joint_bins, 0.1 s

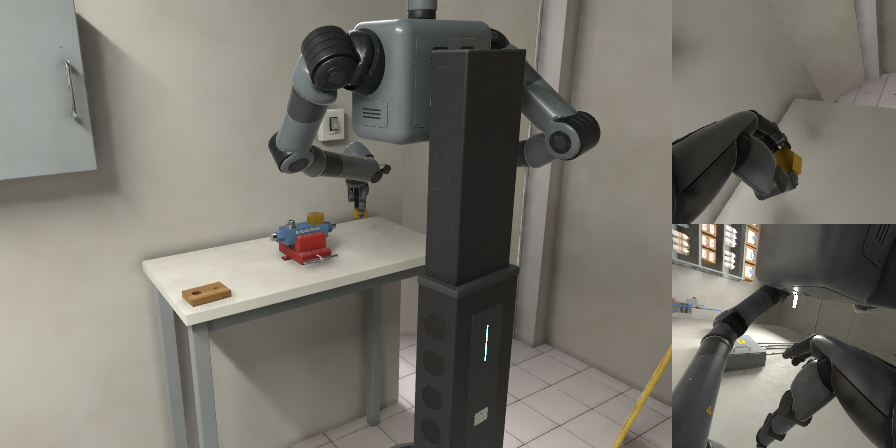R joints -58 13 -2 135 -53 72 20, 277 -130 1229, 83 54 -12, -34 66 67, 96, tips 17 -13 122, 29 106 123, 6 107 125, -18 107 121. L joints 45 5 -81 73 13 -52 58, 486 -202 937, 0 -1 -100, -80 59 0, 31, tips 16 -23 123, 26 -70 124, 6 -71 124, -13 -41 59. Torso joints 863. Base. Camera -835 923 1420, 76 -59 -29, -62 -79 -1

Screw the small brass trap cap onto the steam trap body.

128 128 128 128 128 128 128 255 128 128 128 128 128 128 128 128 128 128 128 128 121 137 133 146 119 109 142 43 128 128 128 128 128 128 128 127 128 128 128 128 129 128 128 128
